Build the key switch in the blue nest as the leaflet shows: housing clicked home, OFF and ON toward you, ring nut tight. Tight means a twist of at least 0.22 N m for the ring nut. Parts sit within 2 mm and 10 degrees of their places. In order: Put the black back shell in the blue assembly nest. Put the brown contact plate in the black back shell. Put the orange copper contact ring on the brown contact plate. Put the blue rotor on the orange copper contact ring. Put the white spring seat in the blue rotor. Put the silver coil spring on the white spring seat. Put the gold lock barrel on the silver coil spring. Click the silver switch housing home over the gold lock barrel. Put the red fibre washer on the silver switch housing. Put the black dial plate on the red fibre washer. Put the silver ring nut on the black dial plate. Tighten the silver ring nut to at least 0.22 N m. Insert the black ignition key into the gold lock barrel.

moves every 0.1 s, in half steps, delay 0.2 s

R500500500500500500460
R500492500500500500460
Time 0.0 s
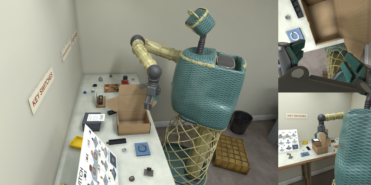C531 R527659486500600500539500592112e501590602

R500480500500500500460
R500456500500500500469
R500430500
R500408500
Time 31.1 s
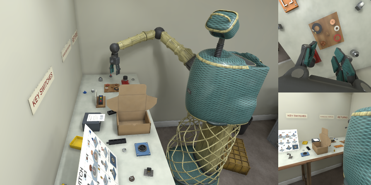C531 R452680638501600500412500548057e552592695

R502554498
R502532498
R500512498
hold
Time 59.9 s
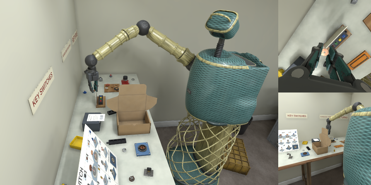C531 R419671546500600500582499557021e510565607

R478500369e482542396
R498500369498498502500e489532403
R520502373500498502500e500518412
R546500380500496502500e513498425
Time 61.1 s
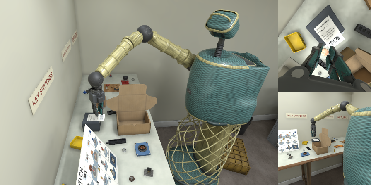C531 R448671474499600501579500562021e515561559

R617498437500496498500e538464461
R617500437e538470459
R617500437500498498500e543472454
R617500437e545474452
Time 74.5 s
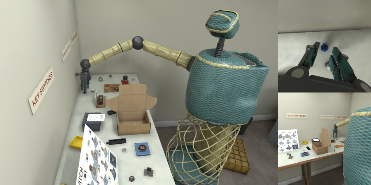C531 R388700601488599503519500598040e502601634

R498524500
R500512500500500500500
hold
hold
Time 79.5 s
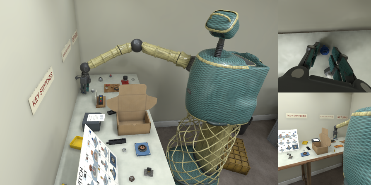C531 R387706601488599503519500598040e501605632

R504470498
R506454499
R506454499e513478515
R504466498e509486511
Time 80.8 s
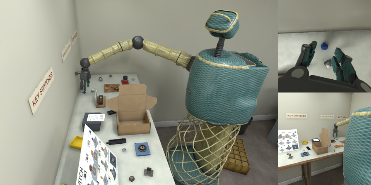C531 R388696601489599502517500599057e503600634

R492522501499480490500
R494524499499484492500
R496522500500490496500
R500522500
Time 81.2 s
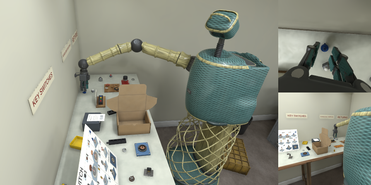C531 R386700601495600500505500600040e500606631

R500524498
R500522498
R500518500
R500508500500500500500
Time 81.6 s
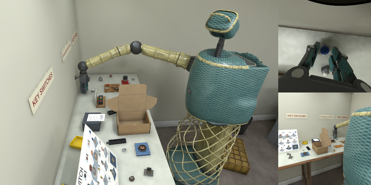C531 R386706601496600500503500600040e499610629

hold
hold
hold
hold
R500498500500500500483
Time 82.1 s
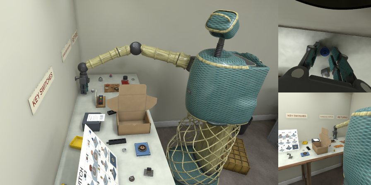C531 R386707601496600500503500600040e499610629

hold
hold
hold
hold
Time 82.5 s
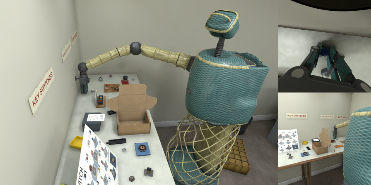C531 R386707601496600500503500600026e499610629

R500500500500500500496
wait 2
R502488498
R502470498
R505442494e507472511
R507420485
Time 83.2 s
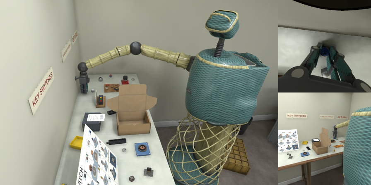C531 R386705601496600500503500600026e499610629

R511408465
R515410445
R516432435
R514460435e502474480
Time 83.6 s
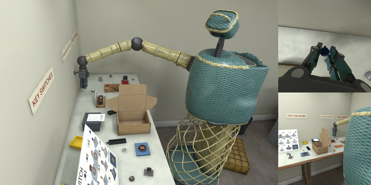C531 R388686594495600500503500600026e502598629

R512482437500492500500e496488480
R512492433500482500500e496494480
R518494415500472498500
R522498394500464498500
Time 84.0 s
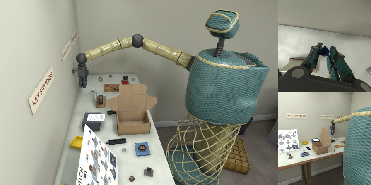C531 R391681583495600500499500600026e502594626

R524498378500458500500e489498449
R526500372500454500500e489502447
R526500372500450500500e488506441
R526500372500448500500e486508434
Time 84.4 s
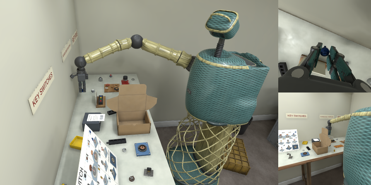C531 R396680556496600499467500594026e499593614

R526500370500448498500e489512429
R526498370500446498500e489514423
R526500372500444500500e491516423
R528498374498444500500e493516423
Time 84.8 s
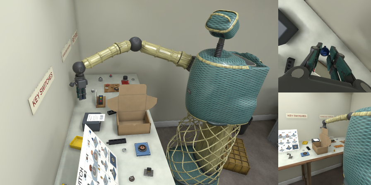C531 R401680528498600498433500574026e497595598

R538500375500442500500e497514425
R546500378500440500500e502510432
R561500385500440500500e503502444
R574500395500442500500e506494458
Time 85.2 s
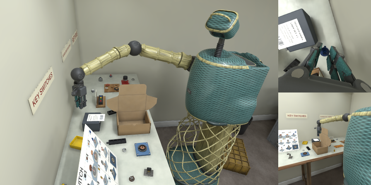C531 R408680504499600498410500544026e496598586

R589498406500440500500e507486473
R598498417500440500500e508480483
R607498428500440500500e507478493
R614500439500442498500e506480499
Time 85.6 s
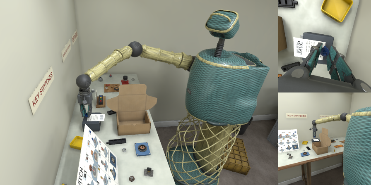C531 R427680480499600498400499494026e497595575

R618500445500442498500e504484498
R620498445500442498500e507482493
R620500447500442498500e507482487
R620500445500442498500e506488480
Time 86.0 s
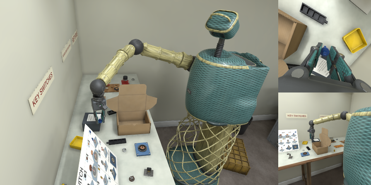C531 R452680467500600499412499452026e499591574

R620500445500444500500e506492474
R620500447500446500500e507494469
R620500447502446498500e510494463
R618500445502448498500e510496455
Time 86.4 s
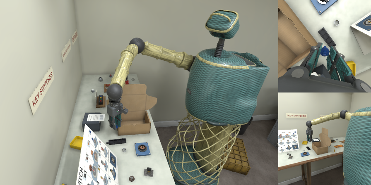C531 R478680456500600499440499420026e501588569

R618506445500450500500e511502453
R614516447500454500500e511506451
R599534457500458500500e509516449
R576548465500464500500e504526456
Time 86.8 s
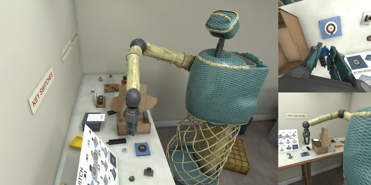C531 R503682444500600500473500404026e503588558

R546558478498472498500e499534470
R521556490498480498500e496534484
R508544499500490500500e495530491
R502526500e496518498
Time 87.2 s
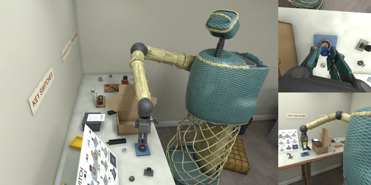C531 R514693439500600500495500400026e503594551

R500512500e498508500
hold
hold
hold
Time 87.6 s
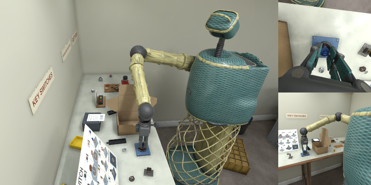C531 R515697439500600500496500400026e503597550

hold
R500502498500504500500
R500506498500508500500
R500508498
R500508500
R500508500
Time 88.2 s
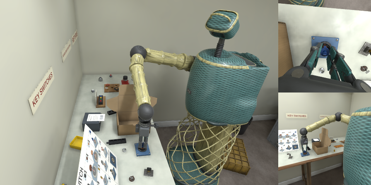C531 R514698438500600500493500400026e503597549

R500510500
R500510500
R500510500
R500508500
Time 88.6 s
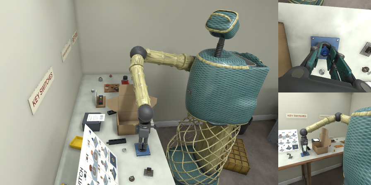C531 R514700438500600500493500400026e503598549

R500506500
hold
R502500500500500500510
R502500500500500500508
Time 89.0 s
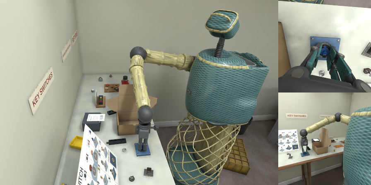C531 R514701438500600500493500400026e503598549

hold
hold
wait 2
R500486500
R500474500500500500522
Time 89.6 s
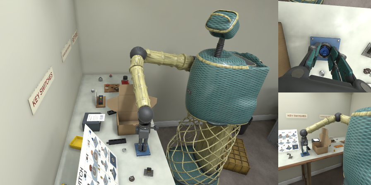C531 R514701438500600500493500400034e503598549

R500468500
R500466500500504500500e501486508
R498454500500510500500
R492442501500518502500
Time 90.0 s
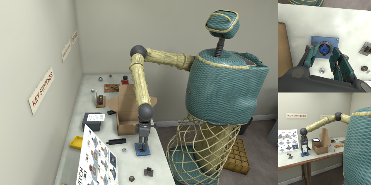C531 R514697438500600500493500400054e503596549

R478422504500528502500e508454517
R459412508500536502500e508452523
R426424513502540502500e508458523
R404444517502542502500e504474520
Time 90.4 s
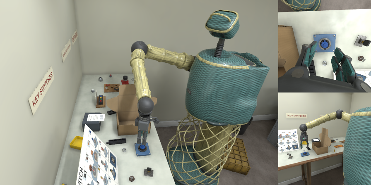C531 R511682439499600500476500403056e505585553

R386470519502546502500e498494516
R375488522502550504500e495506510
R371498524504552504500e494514499
R371500522504552504500e497516492
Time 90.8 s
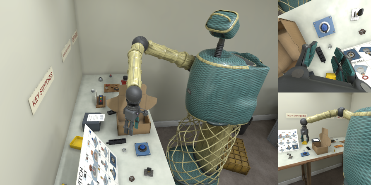C531 R490671443498600502446500416056e505583557

R371502522504554504500e498522484
R373502522504556504500e498528478
R373502530504556504500e498530476
R376502538504558504500e498532476
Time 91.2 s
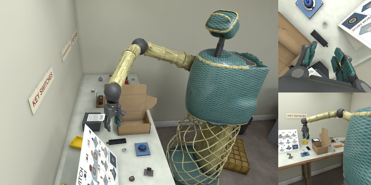C531 R462671448497600505417501444056e504588554

R388500558504558502500e495526489
R400500579504558502500e491518511
R422500601506560503500e488504541
R447500615506560503500e484490567
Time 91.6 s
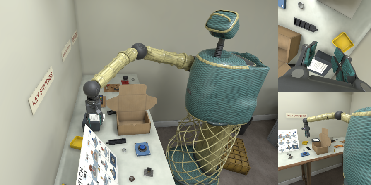C531 R437671458500600509401501484056e503594552

R472498624504560500500e485474593
R490498630504560500500e486466601
R500498631506560499500e494464604
R504500631504562496500e498466604
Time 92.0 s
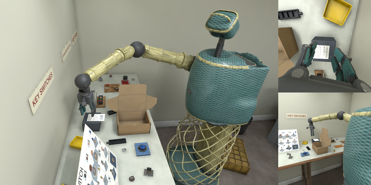C531 R427672484504599512404500529056e500590570

R504500629504562496500e502472603
R504498631504560496500e508474603
R504498631504560496500e512476602
R504498631502560496500e515478600
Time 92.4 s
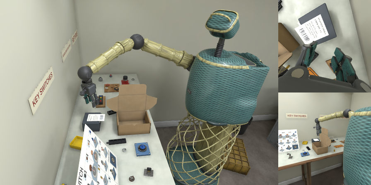C531 R427672512510599511427500568056e500583593

R506500629503560494500e517484598
R504498631503560494500e521486598
R504498629503560494500e525488597
R504498629501558494500e529490595
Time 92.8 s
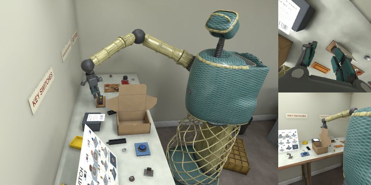C531 R428672540517598507464500593056e504579615

R504500629500558496500e531494593
R502498629500556496500e535496594
R504498629500554496500e538498590
R504498629500554496500e540500588
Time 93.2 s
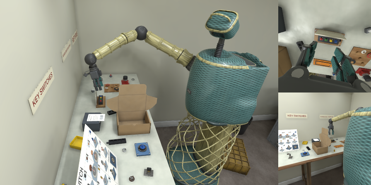C531 R429672564521598499503500600056e509577631

R504498629498554496500e542504586
R502498629498552496500e544506583
R504504627498550496500e543510576
R505510621498548496500e542512570
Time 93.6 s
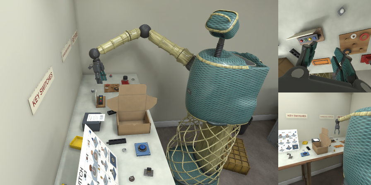C531 R429671596522597488547501588056e520578655

R506528601500542498500e535518560
R509550577500536498500
R512572545498534498500
R512582517498532500500
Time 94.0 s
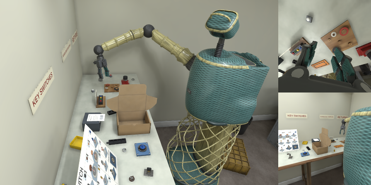C531 R431676620518596480574500568056e528582668

R512576499500526500500e499526512
R509560489500520500500e495522506
R507540489e496514502
R507526493e496508500
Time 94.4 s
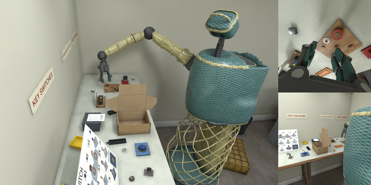C531 R433693624515596475587500550056e528587671

R503512494500500500500e498504500
hold
hold
hold
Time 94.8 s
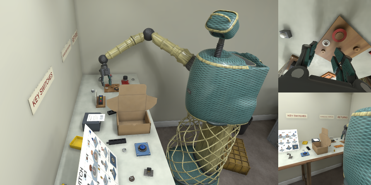C531 R434698622514596474588500548056e527588671

hold
R502504498500500500483
R502512496
R503522492
R505526490
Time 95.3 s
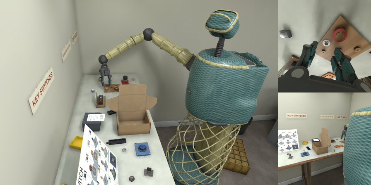C531 R434699622514596474588500548038e527589671

R505522492
R503514494
hold
hold
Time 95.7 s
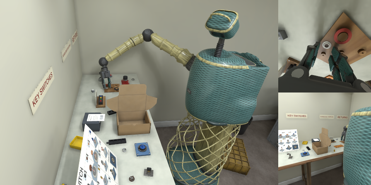C531 R435704621514596474588500548039e526590670

R500500498500500500484
hold
hold
R500504498
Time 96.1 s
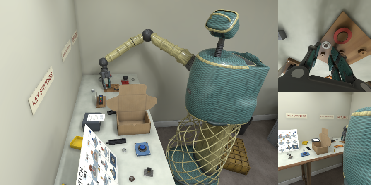C531 R435704621514596474588500548026e526590670

hold
hold
hold
hold
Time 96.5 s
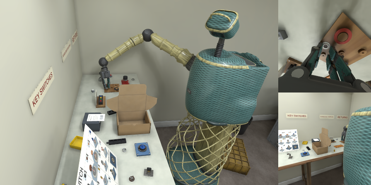C531 R434703621514596474588500548023e526590670

R500496498
R500494498
R501494494
R501496492
R501498494500500500497
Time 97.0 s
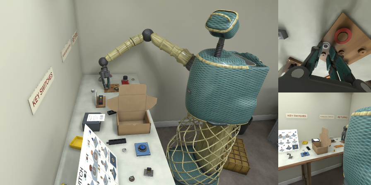C531 R434703620514596474588500548023e526590670

hold
hold
R502502498
R500504498
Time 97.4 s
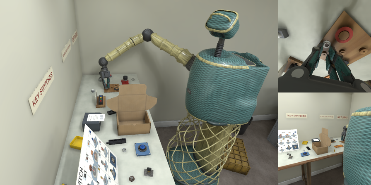C531 R434703620514596474588500548020e525590669

hold
hold
R502500500500500500494
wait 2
R500500498
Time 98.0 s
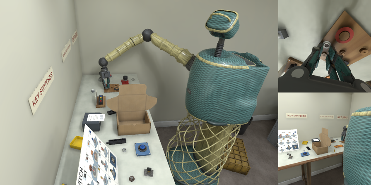C531 R434703620514596474588500548020e525590669

R500500498500500500490
R500500498500500500496
hold
hold
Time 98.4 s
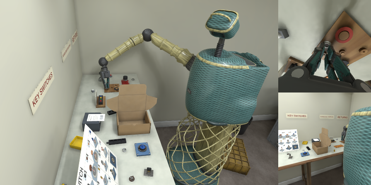C531 R434703620514596474588500548010e525590669

hold
hold
R500504498500504500500
R498502498500510500500
R492502495500526500500
